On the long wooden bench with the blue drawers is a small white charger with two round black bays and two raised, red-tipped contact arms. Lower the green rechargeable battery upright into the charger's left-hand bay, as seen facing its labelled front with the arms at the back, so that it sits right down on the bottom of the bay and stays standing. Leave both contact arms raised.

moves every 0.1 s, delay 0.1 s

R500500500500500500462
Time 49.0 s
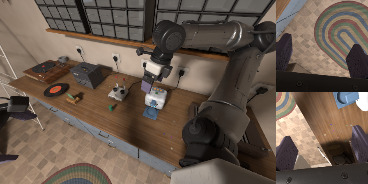C547 R515567323486599498560510580094e602530337 L420567271509599513521511403094e420537184

R497502501
R493506502501501501500
R485513505503502503500
R476521508505503504500
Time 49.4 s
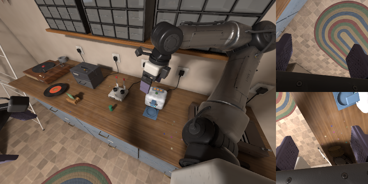C547 R513568323486599499560509579087e601530337 L420567271509599513521511403094e420537184

R468527511507504505500e473489510
R462531513508504506500e466485510
R460533513508504506500
R460534513508505506500
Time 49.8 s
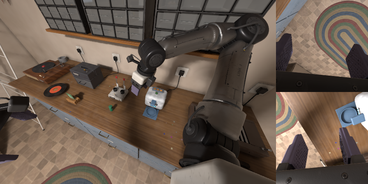C547 R500580328479597510564506577056e590526341 L420567271509599513521511403094e420537184

R460534513508505507500
R459534514509505507500
R459534514508505507500
R459533514508505507500
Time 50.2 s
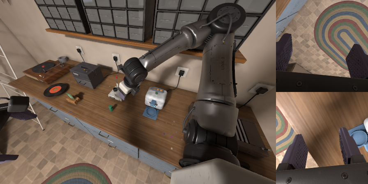C547 R483594333472593523569503573056e571520345 L420567271509599513521511403094e420537184

R459533513508504507500
R459533513509504507500
R459534514509505507500
R460533514508505507500e449527510
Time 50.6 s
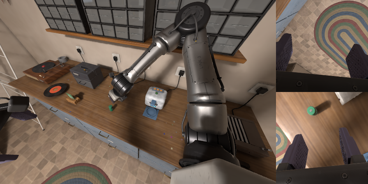C547 R466608339466587535573501568056e546519348 L420567271509599513521511403094e420537184

R462531513508504506500e456533511
R465529512507504506500e460530506
R472522509506504505500e467520501
R481514507504503504500
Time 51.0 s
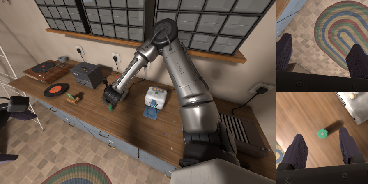C547 R451621344462580546577500564056e527530351 L420567271509599513521511403094e420537184

R490507504503501502500
hold
hold
hold
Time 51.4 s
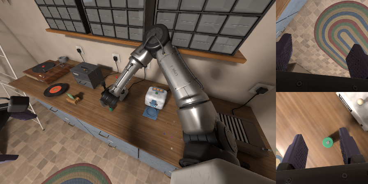C547 R448624345461578549578500563056e520534351 L420567271509599513521511403094e420537184

R500501500
R500504500
R501510501
R503519501
R504527501
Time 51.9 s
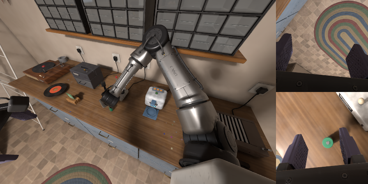C547 R448626345461578549578500563056e520535351 L420567271509599513521511403094e420537184

R503530501
R501528502
R500521502
R500514502
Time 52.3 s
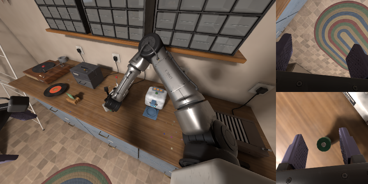C547 R449637346461578549578500563056e516542352 L420567271509599513521511403094e420537184

R499507501
hold
hold
hold
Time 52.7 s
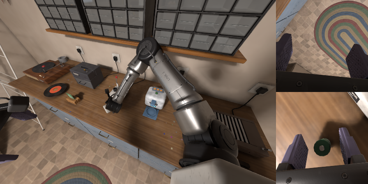C547 R449641346461578549578500563056e514545353 L420567271509599513521511403094e420537184

R500499500500500500460
R500499500500500500460
R500500500500500500460
hold
R500500500500500500460
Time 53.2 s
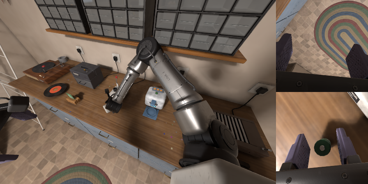C547 R449641346461578549578500563044e514545352 L420567271509599513521511403094e420537184

R500500500500500500461
hold
hold
R500499501
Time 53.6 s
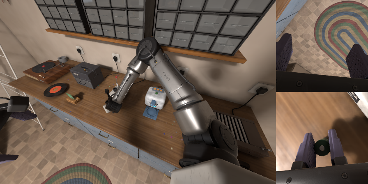C547 R449641346461578549578500563024e514545352 L420567271509599513521511403094e420537184

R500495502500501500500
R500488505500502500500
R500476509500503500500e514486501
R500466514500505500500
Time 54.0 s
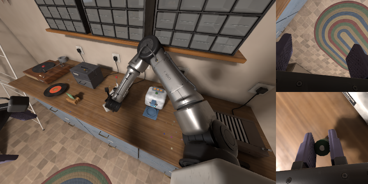C547 R449638348462578550579500561024e515543352 L420567271509599513521511403094e420537184

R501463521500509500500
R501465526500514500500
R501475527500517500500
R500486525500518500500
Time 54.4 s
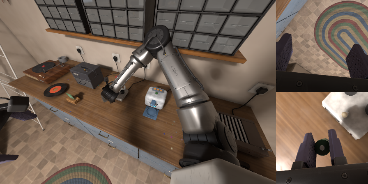C547 R449623357469578555588500548024e522535352 L420567271509599513521511403094e420537184

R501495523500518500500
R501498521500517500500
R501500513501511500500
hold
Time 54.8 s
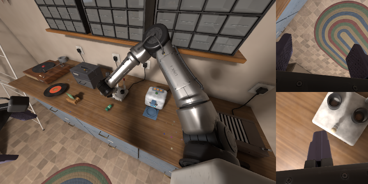C547 R449621366484578561597500526000e520534350 L420567271509599513521511403094e420537184

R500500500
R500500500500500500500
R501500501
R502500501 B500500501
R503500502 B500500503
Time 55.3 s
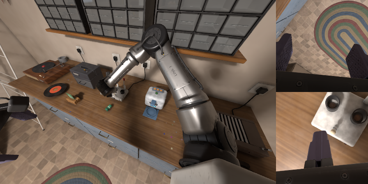C547 R450621366485578561597500524000e519534350 L420567271509599513521511403094e420537184

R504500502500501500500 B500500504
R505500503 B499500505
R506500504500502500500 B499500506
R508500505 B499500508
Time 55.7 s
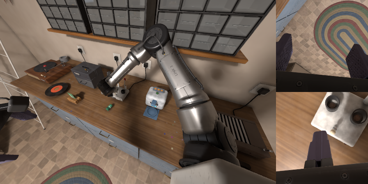C547 R451621367485578561597500523000e521534351 L420567270509599513521511403094e420537184

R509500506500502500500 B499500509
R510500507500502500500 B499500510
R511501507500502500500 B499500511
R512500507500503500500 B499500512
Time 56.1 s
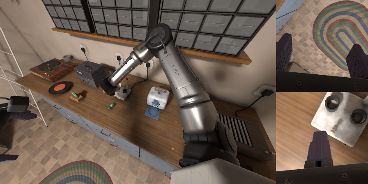C547 R454621370487578562598500521000e523534352 L420567270509599513521511403094e420537184

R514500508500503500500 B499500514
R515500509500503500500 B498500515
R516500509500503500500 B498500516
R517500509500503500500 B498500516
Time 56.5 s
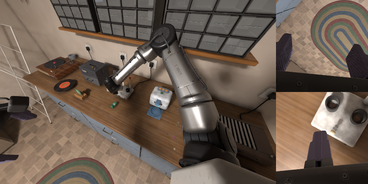C546 R457618373488578562598500518000e526531354 L418563270509599513522511403094e420533184

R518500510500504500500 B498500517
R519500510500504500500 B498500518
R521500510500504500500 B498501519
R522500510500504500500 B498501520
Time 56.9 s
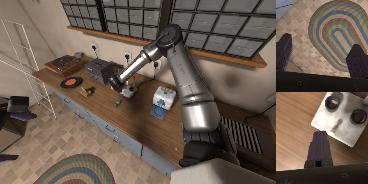C546 R465623377492578563599500513000e533537356 L419569270509599513522511403094e420539184

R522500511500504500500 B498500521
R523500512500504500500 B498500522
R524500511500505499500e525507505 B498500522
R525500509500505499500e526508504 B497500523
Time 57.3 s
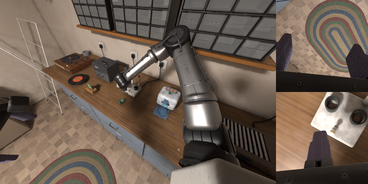C547 R475622382495578563600501506000e543538357 L419568270509599513521511403094e419538184

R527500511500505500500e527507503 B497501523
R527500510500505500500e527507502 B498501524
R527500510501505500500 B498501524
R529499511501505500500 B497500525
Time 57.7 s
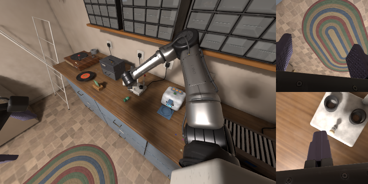C546 R491620387500578563600500499000e559539360 L424566272509599513522511403094e424536186

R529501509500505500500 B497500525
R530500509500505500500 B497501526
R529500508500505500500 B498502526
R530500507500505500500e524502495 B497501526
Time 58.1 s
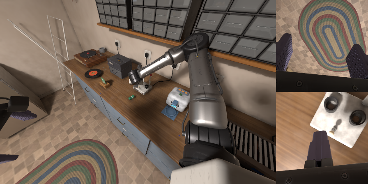C547 R498622390504577563600500493000e567544359 L421567269509599513523511403094e422537183

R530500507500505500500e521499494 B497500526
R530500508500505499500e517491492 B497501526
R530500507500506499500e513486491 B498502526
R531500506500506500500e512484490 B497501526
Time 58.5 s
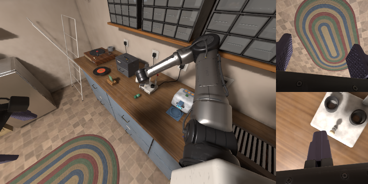C546 R511621393509578563599500486000e576542356 L421567269509599513522511403094e422537183

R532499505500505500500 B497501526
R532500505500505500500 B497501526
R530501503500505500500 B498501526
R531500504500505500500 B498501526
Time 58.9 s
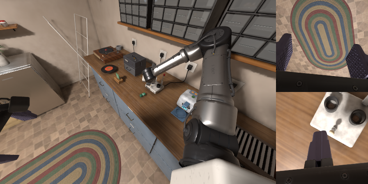C546 R526626396514578561597500477000e582540352 L421571272509599513521511403094e421541186

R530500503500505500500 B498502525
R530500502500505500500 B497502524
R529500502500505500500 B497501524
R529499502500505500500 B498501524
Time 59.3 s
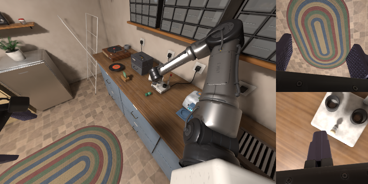C546 R536623397518578561596501472000e583531348 L419568269509599513522511403094e421538183

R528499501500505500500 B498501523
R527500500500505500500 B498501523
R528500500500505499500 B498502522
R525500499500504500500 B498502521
